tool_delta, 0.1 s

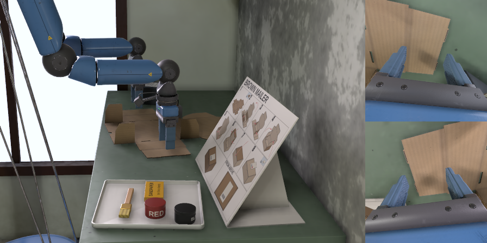R -39 549 1535, 0 100 -1, -28 1 96, 75. L -172 549 1989, 0 100 1, -27 -1 96, 75. Base. Camera 593, 1 30 95, 100 -2 0

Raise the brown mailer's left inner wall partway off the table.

R500498528493500500500 L500502528507500499500 B500500500
